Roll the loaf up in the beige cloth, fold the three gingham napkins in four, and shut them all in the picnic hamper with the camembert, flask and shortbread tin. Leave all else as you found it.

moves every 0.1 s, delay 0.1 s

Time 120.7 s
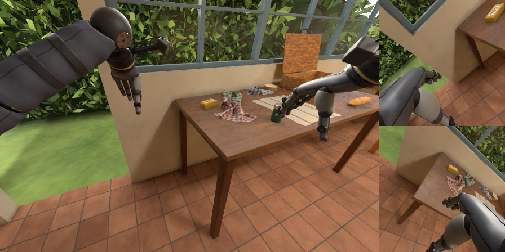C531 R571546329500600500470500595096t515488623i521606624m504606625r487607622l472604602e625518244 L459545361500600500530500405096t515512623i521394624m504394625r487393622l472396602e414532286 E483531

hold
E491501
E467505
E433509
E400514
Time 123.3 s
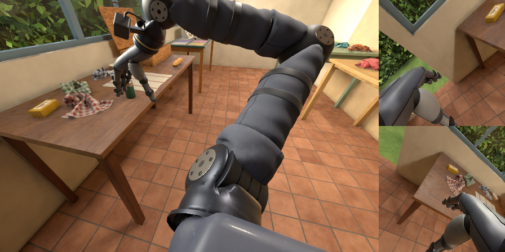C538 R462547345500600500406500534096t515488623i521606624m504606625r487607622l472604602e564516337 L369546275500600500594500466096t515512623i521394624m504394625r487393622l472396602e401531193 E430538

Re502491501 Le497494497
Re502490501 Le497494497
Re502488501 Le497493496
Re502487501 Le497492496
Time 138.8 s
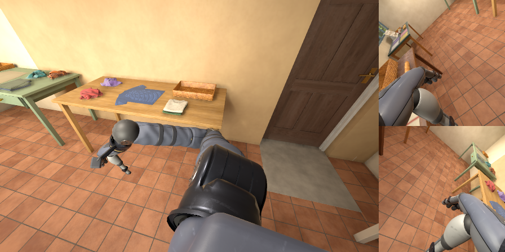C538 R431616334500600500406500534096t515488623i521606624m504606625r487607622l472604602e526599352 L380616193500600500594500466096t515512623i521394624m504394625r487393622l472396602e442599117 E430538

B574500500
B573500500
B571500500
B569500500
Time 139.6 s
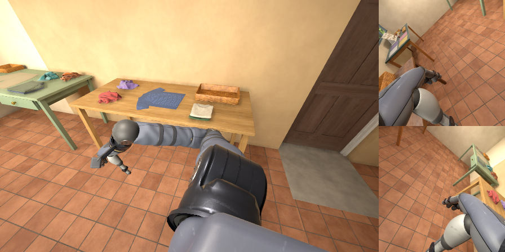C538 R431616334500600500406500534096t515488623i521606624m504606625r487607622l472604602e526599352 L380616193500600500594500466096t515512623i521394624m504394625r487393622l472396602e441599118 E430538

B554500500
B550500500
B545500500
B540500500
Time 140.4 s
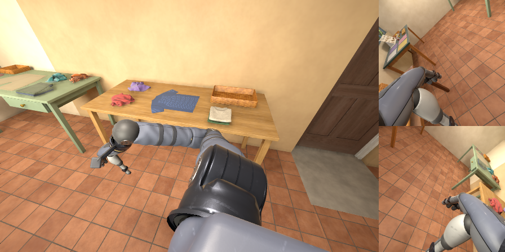C538 R431616334500600500406500534096t515488623i521606624m504606625r487607622l472604602e523599354 L380616193500600500594500466096t515512623i521394624m504394625r487393622l472396602e438599119 E430538

B515500500
B509500500
hold
B501500503
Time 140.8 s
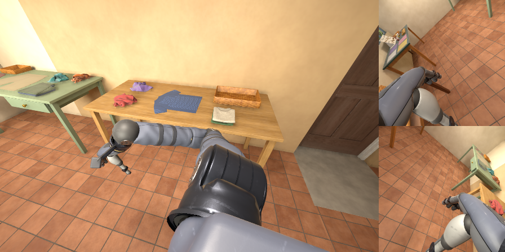C538 R431616334500600500406500534096t515488623i521606624m504606625r487607622l472604602e523599353 L380616193500600500594500466096t515512623i521394624m504394625r487393622l472396602e438599119 E430538

B502500508
B504500516
B506500523
B508500529
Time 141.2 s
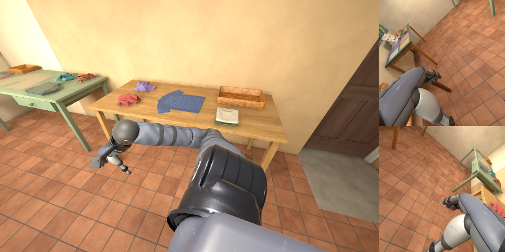C538 R430616334500600500406500534096t515488623i521606624m504606625r487607622l472604602e524599353 L380616193500600500594500466096t515512623i521394624m504394625r487393622l472396602e437599119 E430538

R499500499 L500500499 B510501535
B511501541
L500500499 B512501546
B514501550
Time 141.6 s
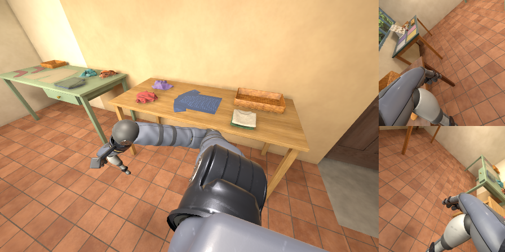C538 R430616333500600500406500534096t515488623i521606624m504606625r487607622l472604602e525599353 L380616192500600500594500466096t515512623i521394624m504394625r487393622l472396602e437599120 E430538

R499500500 B516501556
B517501561
B518501566
R500499499 L500500499 B519502570
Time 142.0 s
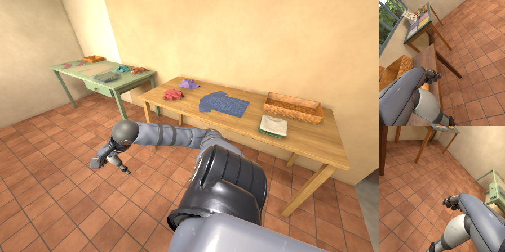C538 R430616333500600500406500534096t515488623i521606624m504606625r487607622l472604602e526599353 L380616192500600500594500466096t515512623i521394624m504394625r487393622l472396602e436599120 E430538

B520502573
B521502575
L500500499 B522502577
B523502581
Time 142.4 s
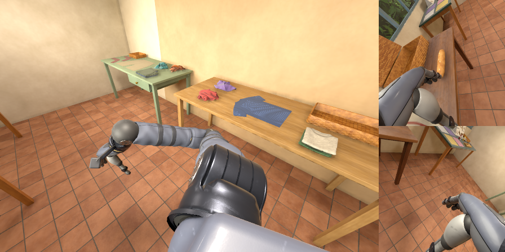C538 R430616333500600500406500534096t515488623i521606624m504606625r487607622l472604602e527599353 L380616192500600500594500466096t515512623i521394624m504394625r487393622l472396602e436599120 E430538

R499500499 B523502583
B523502584
B523502584
B524502585
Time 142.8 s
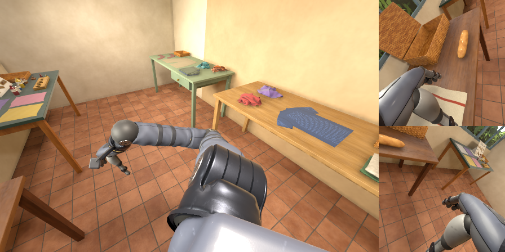C538 R430616333500600500406500534096t515488623i521606624m504606625r487607622l472604602e522599353 L380616192500600500594500466096t515512623i521394624m504394625r487393622l472396602e438599118 E430538

B524502585
B523502585
B522502583
L501500499 B522502582
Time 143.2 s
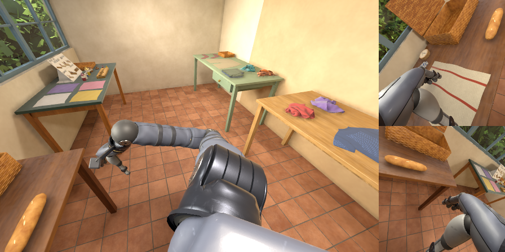C538 R430616333500600500406500534096t515488623i521606624m504606625r487607622l472604602e527599352 L380616192500600500594500466096t515512623i521394624m504394625r487393622l472396602e436599120 E430538

B522502579
B521502577
B520502573
B520502570
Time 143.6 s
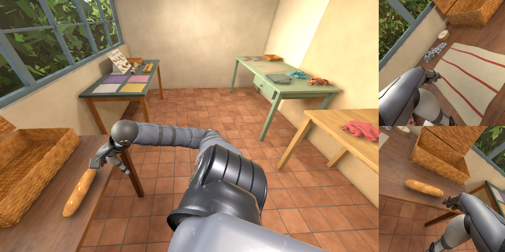C538 R430616333500600500406500534096t515488623i521606624m504606625r487607622l472604602e527599353 L380616192500600500594500466096t515512623i521394624m504394625r487393622l472396602e437599120 E430538

B519502566
R501500500 L500500500 B517502562
B515502557
B514502552
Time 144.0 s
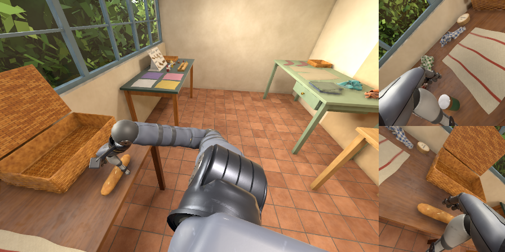C538 R430616333500600500406500534096t515488623i521606624m504606625r487607622l472604602e526599353 L380616192500600500594500466096t515512623i521394624m504394625r487393622l472396602e437599120 E430538

R501499500 B513502547
B511501541
L500500501 B509501535
R501500501 B508501530
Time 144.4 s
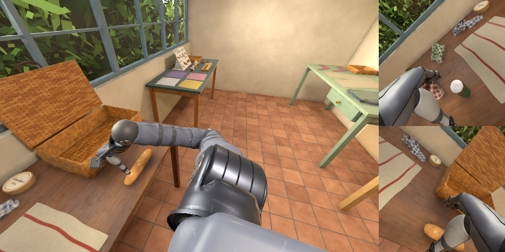C538 R430616333500600500406500534096t515488623i521606624m504606625r487607622l472604602e524599353 L380616192500600500594500466096t515512623i521394624m504394625r487393622l472396602e438599119 E430538

B506501525
R501500500 B504501518
R502500500 L500499501 B503501512
hold
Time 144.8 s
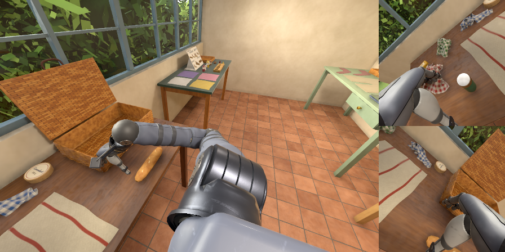C538 R430616334500600500406500534096t515488623i521606624m504606625r487607622l472604602e523599354 L380616192500600500594500466096t515512623i521394624m504394625r487393622l472396602e438599119 E430538

hold
hold
L501500500
hold
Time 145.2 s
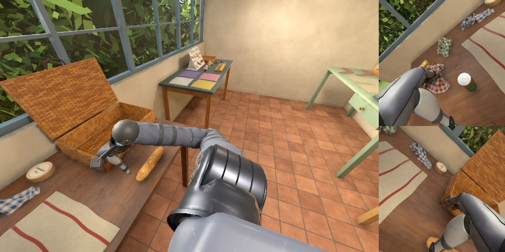C538 R431616334500600500406500534096t515488623i521606624m504606625r487607622l472604602e523599354 L380616193500600500594500466096t515512623i521394624m504394625r487393622l472396602e438599119 E430538

hold
hold
hold
B500500500 E502501
E516503
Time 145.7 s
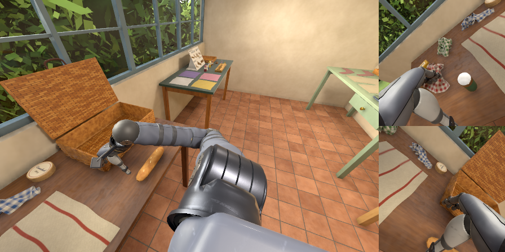C538 R431616334500600500406500534096t515488623i521606624m504606625r487607622l472604602e523599354 L380616193500600500594500466096t515512623i521394624m504394625r487393622l472396602e438599119 E430538

E542509
E575515
E607521
E632526
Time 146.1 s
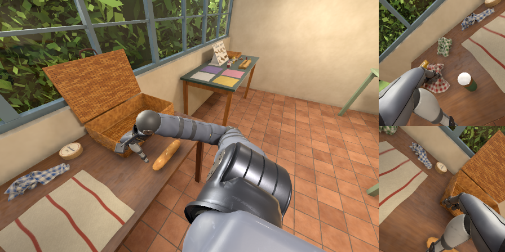C541 R453615346500600500414500552096t515488623i521606624m504606625r487607622l472604602e547598347 L375615218500600500586500448096t515512623i521394624m504394625r487393622l472396602e418599134 E441540

E647529
E650530
E641529
E621525
